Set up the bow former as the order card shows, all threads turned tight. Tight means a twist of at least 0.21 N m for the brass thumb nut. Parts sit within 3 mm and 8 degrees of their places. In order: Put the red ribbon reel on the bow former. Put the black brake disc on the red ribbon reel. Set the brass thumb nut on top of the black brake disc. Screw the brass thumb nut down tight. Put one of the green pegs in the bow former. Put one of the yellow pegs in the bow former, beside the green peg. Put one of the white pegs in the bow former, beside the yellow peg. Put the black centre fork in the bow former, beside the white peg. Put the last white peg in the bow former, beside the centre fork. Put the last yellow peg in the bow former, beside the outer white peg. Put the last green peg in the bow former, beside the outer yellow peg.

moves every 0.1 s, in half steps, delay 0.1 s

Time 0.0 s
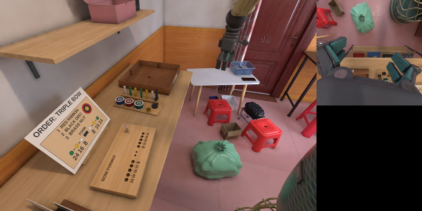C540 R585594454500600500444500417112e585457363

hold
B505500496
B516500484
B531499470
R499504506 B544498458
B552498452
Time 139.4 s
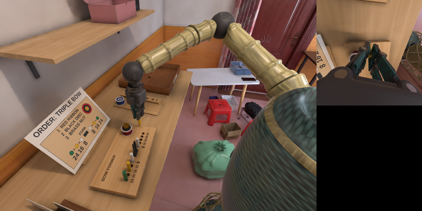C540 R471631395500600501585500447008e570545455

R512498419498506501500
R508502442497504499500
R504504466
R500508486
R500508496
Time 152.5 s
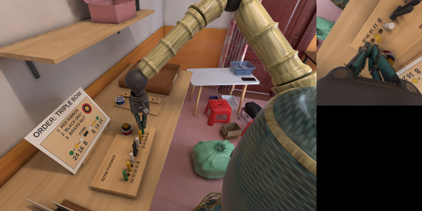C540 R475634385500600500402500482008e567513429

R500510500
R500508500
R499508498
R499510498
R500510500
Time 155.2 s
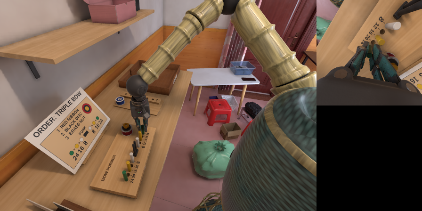C540 R475640385500600500402500482019e564515429

hold
hold
R499482498
R499464498
R503448498e526478500
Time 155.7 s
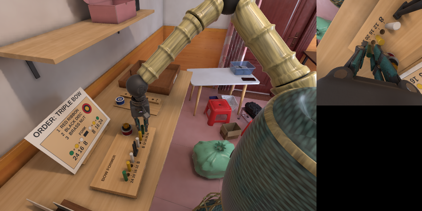C540 R475639385500600500402500482019e565514429

R512436497500500500540e536476501
R529430493500500500540e550466501
R545426488500500500535e561460499
R555424489e569460501
R557428489e572464501
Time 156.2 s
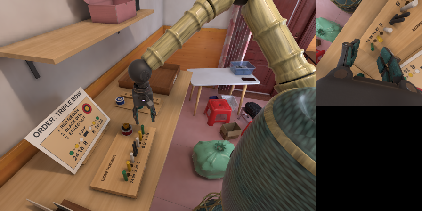C540 R481621383500600500402500482060e576506429

R550432492e565470501
R540440491e554476499
R530454491e539482498
R520470494e525488498
R509486499e512494500
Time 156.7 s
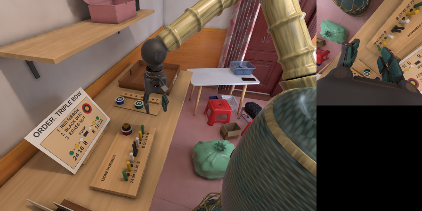C540 R493604381500600500402500482060e593498428

Re503500501
hold
hold
hold
hold
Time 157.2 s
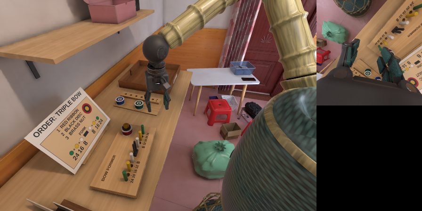C540 R495602381500600500402500482060e594498428

hold
hold
hold
hold
hold
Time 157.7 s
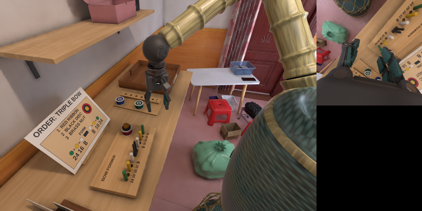C540 R495602380500600500402500482060e594498428

done
